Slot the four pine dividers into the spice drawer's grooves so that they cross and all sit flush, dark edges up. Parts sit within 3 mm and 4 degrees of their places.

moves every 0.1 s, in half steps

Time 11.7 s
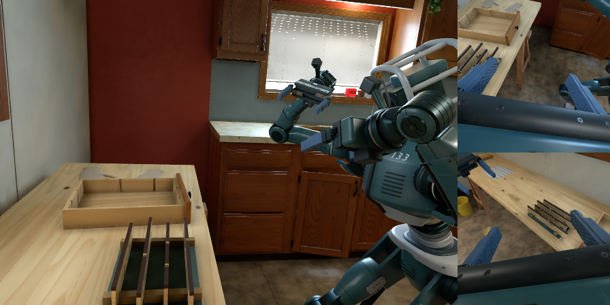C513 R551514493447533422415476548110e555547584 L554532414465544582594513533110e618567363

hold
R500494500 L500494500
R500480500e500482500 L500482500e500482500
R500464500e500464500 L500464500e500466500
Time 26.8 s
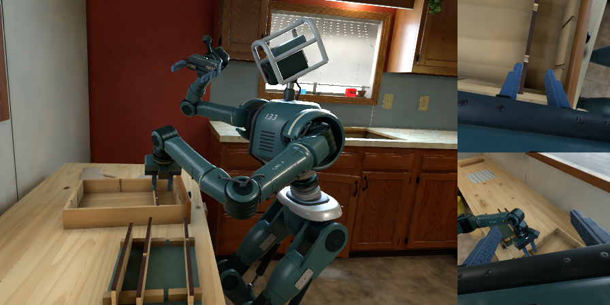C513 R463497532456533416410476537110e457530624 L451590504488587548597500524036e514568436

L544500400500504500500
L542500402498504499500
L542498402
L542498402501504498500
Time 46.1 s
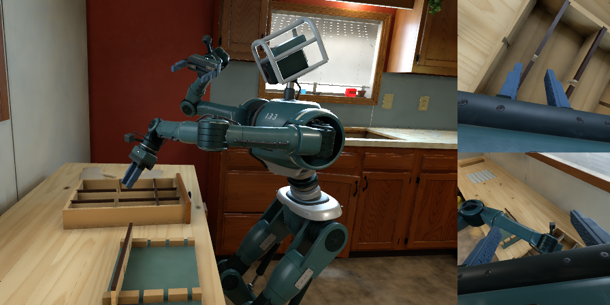C513 R463497532456533416410476537110e457530624 L421591504457585469440499580036e492535465

L531500390498452499500
L531498390498450499500
L533498391500452500500
L533498394500452500500
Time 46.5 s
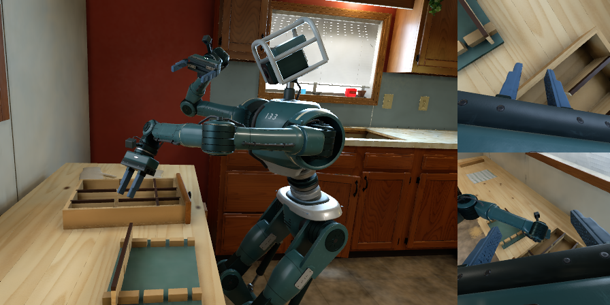C513 R463497532456533416410476537110e457530624 L428590481471585456416499554036e496535454

L535498392501452498500
L535498392500452497500
L535498395498452499500
L533498397500452500500
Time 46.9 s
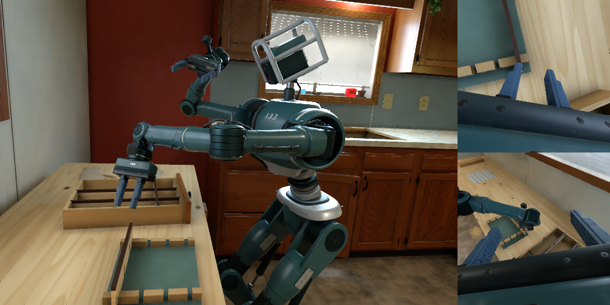C513 R463497532456533416410476537110e457530624 L435590458489585449402500521036e501535444

L535498395500454500500
L535498395498454499500
L534504400498458499500
L530514404500468500500
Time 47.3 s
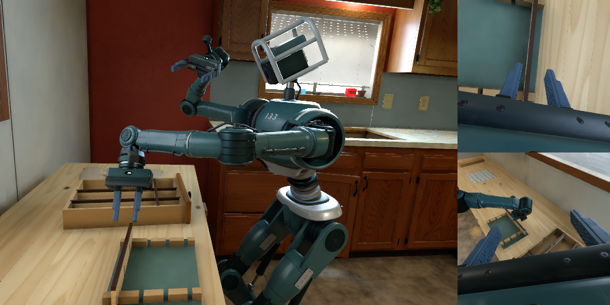C513 R463497532456533416410476537110e457530624 L442590436506585448401500489036e507536436

L525522422500480500500
L516520448
L506514471
L502506489
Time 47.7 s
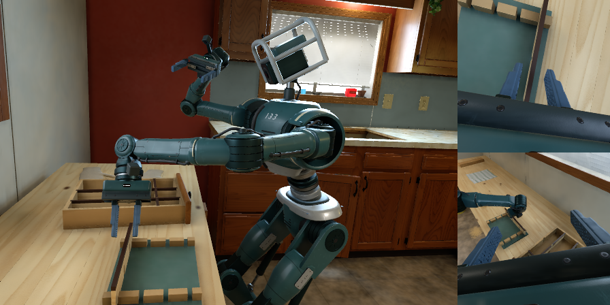C513 R463497532456533416410476537110e457530624 L445594426509585448401500483036e511538431

hold
L500500500
hold
L500508500
L500520500499498502500e496502502
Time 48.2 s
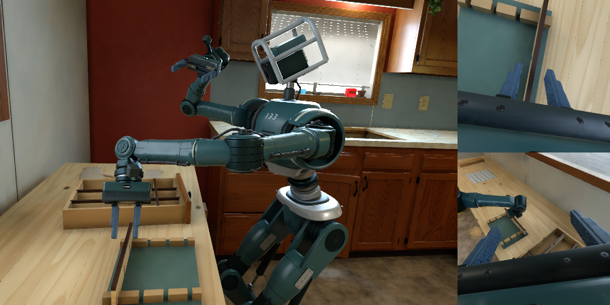C513 R463497532456533416410476537110e457530624 L445595425509585448401500483036e511538431

L500534500
L497546500
L499552502
L499542502
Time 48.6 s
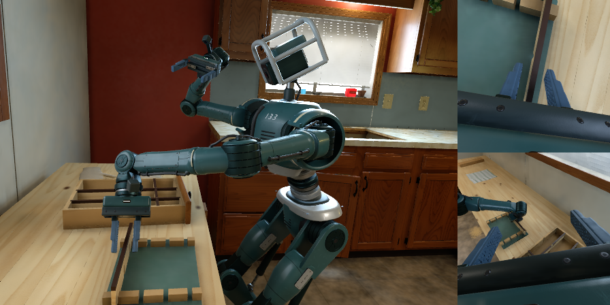C513 R463497532456533416410476537110e457530624 L445605426509585448402500482036e510542432

L500524500
L500510500
hold
hold
hold
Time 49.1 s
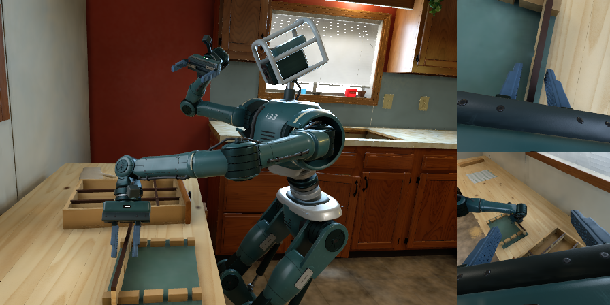C513 R463497532456533416410476537110e457530624 L445607426509585448402500482036e510544432

L500500500500500500464
hold
hold
hold
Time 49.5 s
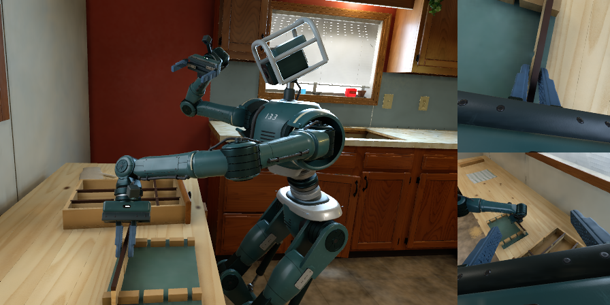C513 R463497532456533416410476537110e457530624 L445607426509585448402500482012e510544432

hold
hold
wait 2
L500494500
L500484500
